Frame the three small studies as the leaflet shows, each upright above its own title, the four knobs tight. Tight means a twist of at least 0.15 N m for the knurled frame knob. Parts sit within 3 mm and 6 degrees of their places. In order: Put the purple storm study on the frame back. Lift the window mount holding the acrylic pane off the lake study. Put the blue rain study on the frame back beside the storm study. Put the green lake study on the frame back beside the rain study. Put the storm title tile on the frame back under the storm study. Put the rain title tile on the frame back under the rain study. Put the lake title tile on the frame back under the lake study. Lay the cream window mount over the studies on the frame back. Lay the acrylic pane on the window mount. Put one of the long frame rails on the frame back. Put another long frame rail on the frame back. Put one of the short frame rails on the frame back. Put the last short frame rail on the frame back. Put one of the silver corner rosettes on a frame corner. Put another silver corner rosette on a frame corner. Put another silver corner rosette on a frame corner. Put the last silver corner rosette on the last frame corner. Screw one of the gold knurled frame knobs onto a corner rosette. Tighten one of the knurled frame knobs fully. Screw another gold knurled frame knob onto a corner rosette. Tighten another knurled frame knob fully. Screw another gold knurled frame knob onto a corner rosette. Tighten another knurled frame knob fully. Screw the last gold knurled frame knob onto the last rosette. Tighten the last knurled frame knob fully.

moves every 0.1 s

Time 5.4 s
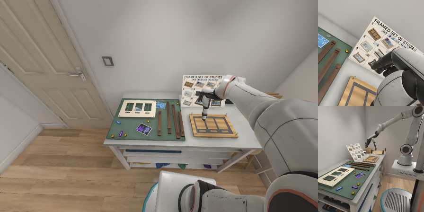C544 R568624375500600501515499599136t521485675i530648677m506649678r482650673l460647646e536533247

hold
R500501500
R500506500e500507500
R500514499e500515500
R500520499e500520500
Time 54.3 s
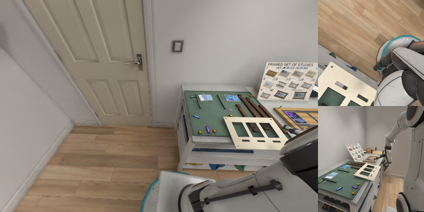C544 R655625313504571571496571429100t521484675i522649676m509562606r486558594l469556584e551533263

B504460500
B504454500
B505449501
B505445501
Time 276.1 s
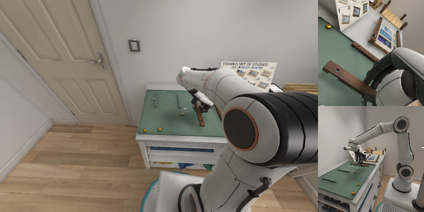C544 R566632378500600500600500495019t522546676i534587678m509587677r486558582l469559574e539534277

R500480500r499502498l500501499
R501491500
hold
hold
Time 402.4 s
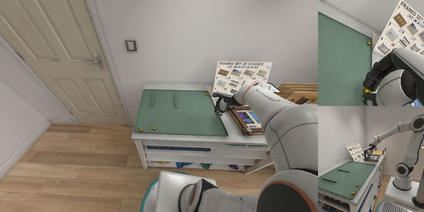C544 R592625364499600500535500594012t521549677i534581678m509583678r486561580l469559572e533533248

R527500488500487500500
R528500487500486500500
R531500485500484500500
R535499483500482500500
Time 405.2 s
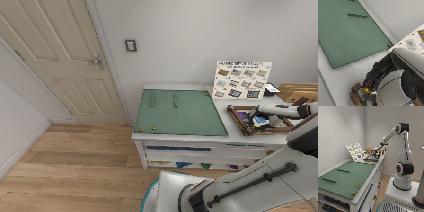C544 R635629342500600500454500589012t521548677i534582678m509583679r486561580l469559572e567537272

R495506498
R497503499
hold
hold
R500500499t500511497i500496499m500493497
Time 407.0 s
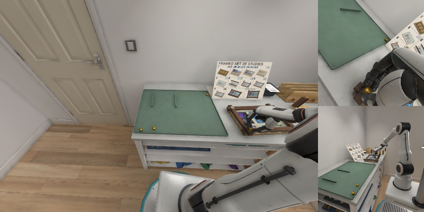C544 R634632342499600500472500596012t521548677i534581678m509583678r486561580l469559572e564536270

R499500499500543499500t501513496m500493497
R499500499501539499500
R499500500501536498500i499495498
R499499500500531498500
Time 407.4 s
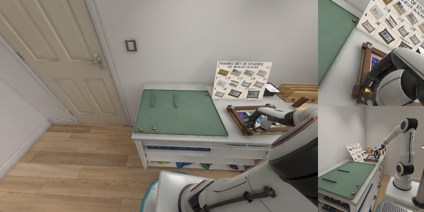C544 R635632342499600500523500597012t521549677i534581678m509583678r486561580l469559572e548533263

R499500500500526498500
R499500500500522498500
R499499500500521499500
R499500500500521499500
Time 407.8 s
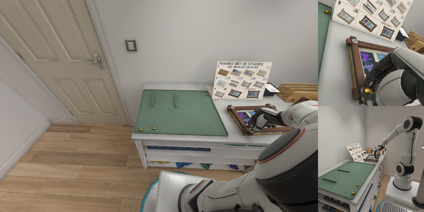C544 R635632342499600501559500581012t521549677i534581678m509583678r486561580l469559572e541532259

R500499501499520499500
R499499501499518499500
R499499501500518499500
R499499500500518499500
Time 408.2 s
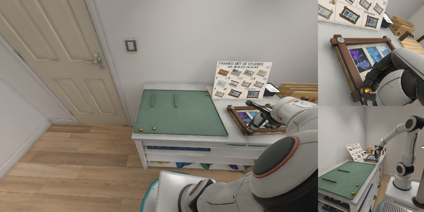C544 R634632342499600501580500560012t521549677i534581678m509583678r486561580l469559572e538532257

R500499500499518499500
R500499501499519499500
R500499501499521499500
R500499500499523500500
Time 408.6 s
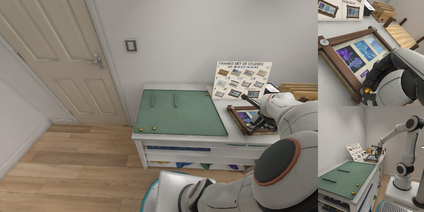C544 R634632342499600501593500538012t521549677i534581678m509583678r486561580l469559572e538532256

R500499500499525500500
R500500500499526499500
R500499501499533499500
R501500500499543500500
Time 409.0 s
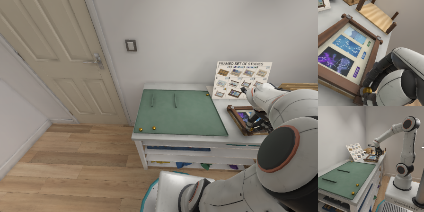C544 R635632342500600502599500488012t521549677i534581678m509583678r486561580l469559572e542532261

R501500500498549500500
R500500500498550500500
R500500501498551501500
R500501500499553501500
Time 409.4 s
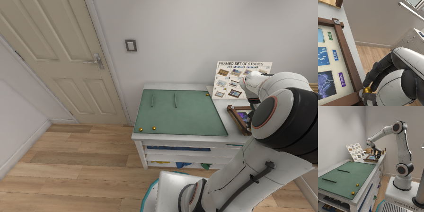C544 R635631342501600502571500429012t521549677i534581678m509583678r486561580l469559572e554535279

R500502500499553501500
R499501499499553502500
R499501499499553502500
R500502499500554502500
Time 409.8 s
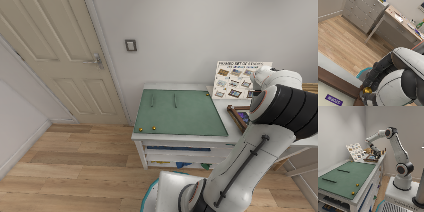C544 R635632341502600500489501401012t521549677i534581678m509583678r486561580l469559572e568545295

R500502500500554502500
R499501499500553501500
R499501499501551501500
R499500499501549501500
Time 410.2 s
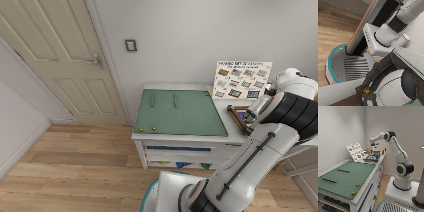C544 R635632342501600499422501438011t521549677i534581678m509583678r486561580l469559572e581553299

R499500499502546501500
R499500499502544501500
R499500499502542501500
R499500500502528501500
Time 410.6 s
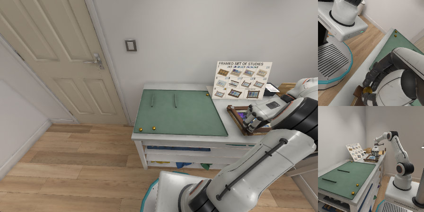C544 R634632342500600499400500496011t521549677i534581678m509583678r486561580l469559572e585552292

R500500500502512500500
hold
hold
R499498499
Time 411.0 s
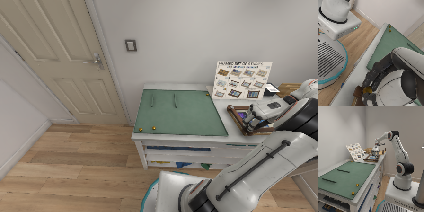C544 R635632342500600500400500501011t521549677i534581678m509583678r486561580l469559572e585551290

R499496499
R499496500t501510497i499496499m500494498
Rt501508498i499497499m500495498
hold
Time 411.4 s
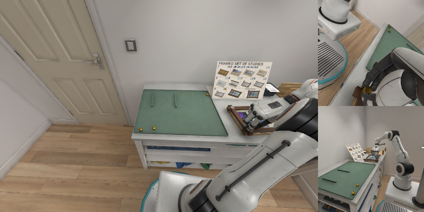C544 R635631342500600500400500501012t521549677i534582678m509583678r486561580l469559572e584551289

hold
R499497500
R499495499
R499496499
